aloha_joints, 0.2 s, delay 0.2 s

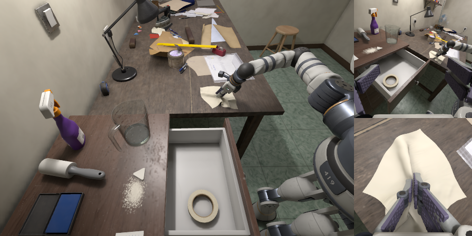R joints 123 104 74 126 58 80 59, 326 -517 86, 31 -36 -88, -58 -80 13, 1. L joints 166 101 87 143 -47 -54 -169, 272 168 404, 51 -81 -29, -79 -57 22, 120. Torso joints 389. Camera 542 206 707, 3 -66 -75, -100 0 -3
[2.899, 1.766, 1.521, 2.489, -0.814, -0.939, -2.950, 1.00, 2.139, 1.815, 1.284, 2.194, 1.008, 1.389, 1.038, 0.01, 0.389]

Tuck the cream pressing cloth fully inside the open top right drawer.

[2.899, 1.766, 1.521, 2.489, -0.814, -0.939, -2.951, 1.00, 2.195, 1.814, 1.375, 2.198, 1.090, 1.501, 0.983, 0.00, 0.389]
